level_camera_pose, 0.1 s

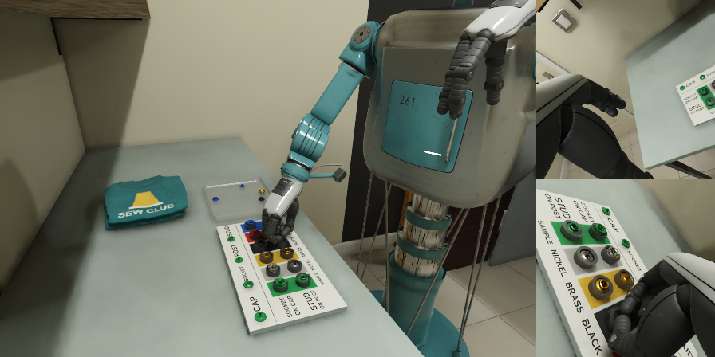R 25 408 586, -2 100 -3, -68 -4 -73, 0, tips 17 36 106, 19 53 109, 7 43 69. L 272 80 435, 0 100 0, 83 0 56, 96, tips 15 12 123, 21 -106 124, 4 -106 125. Base. Camera 429, 0 41 91, 100 0 0
R506602397498600497432496427000t500500500i500500500m500500500 L568520359500600500583500556096t500500500i500500500m500500500 B500500500

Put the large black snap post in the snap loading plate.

R506602397498600497432496427006t500495500i499508500m500500501
